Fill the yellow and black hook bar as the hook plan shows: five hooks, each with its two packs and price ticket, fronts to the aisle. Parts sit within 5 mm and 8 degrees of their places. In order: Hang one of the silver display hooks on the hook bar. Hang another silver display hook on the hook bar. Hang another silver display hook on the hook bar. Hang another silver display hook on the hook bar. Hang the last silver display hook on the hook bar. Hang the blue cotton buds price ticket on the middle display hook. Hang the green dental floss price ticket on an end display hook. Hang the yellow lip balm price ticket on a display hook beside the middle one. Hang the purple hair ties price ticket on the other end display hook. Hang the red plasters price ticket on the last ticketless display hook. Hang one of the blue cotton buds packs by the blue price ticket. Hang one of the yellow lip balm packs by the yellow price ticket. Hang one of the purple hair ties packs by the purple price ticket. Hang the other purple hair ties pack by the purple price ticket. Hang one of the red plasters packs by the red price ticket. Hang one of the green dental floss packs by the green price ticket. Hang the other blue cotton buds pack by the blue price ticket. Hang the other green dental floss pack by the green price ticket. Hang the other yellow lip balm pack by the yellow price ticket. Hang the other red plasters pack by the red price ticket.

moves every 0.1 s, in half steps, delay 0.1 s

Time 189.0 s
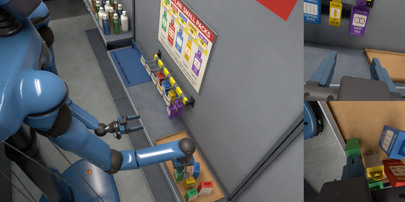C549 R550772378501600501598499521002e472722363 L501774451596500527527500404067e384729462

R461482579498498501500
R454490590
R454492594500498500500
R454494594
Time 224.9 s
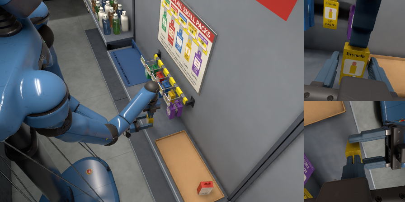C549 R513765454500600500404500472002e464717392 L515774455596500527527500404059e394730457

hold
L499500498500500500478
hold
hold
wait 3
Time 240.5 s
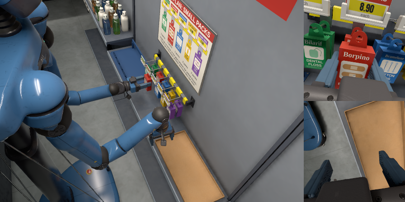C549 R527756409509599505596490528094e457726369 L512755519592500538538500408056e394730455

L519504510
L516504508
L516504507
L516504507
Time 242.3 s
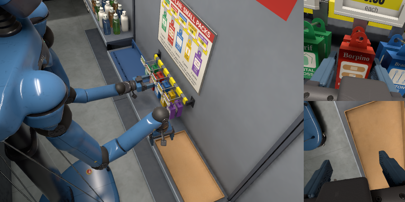C549 R527756409509599505596490528094e457726369 L519757522592501539539500408067e401729460

L487498494
L474500489
L460500482500500500527
L445502475
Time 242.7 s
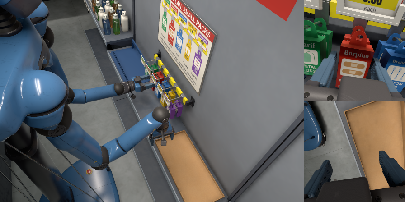C549 R527756409509599505596490528094e457726369 L517757521592501539539500408067e398730458

L432506471
L427514469501500497500
L430520470
L445520477
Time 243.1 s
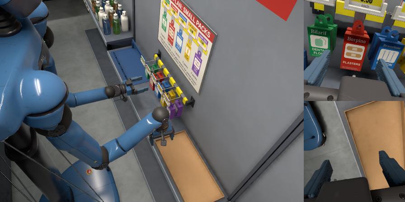C549 R527756409509599505596490528094e457726369 L502759515592501539539499408094e386729450

L464514485
L482508492
hold
hold
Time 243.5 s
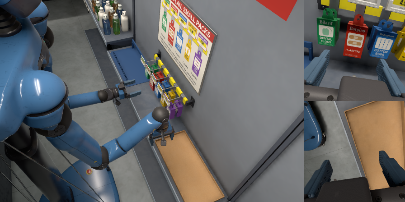C549 R527756409509599505596490528094e457726369 L493762511592500539539499408094e381728446

hold
hold
hold
hold
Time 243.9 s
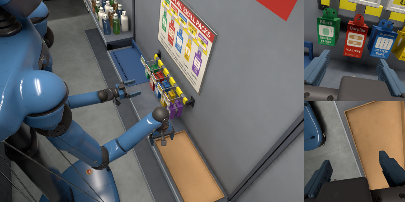C549 R527756409509599505596490528094e457726369 L493762511592500539539499408094e381728446

hold
hold
hold
hold
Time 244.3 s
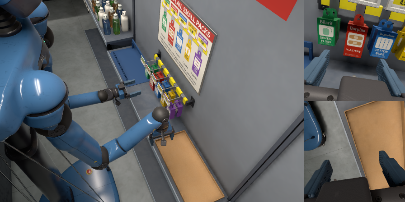C549 R527756409509599505596490528094e457726369 L493762511592500539539499408094e381728446

done
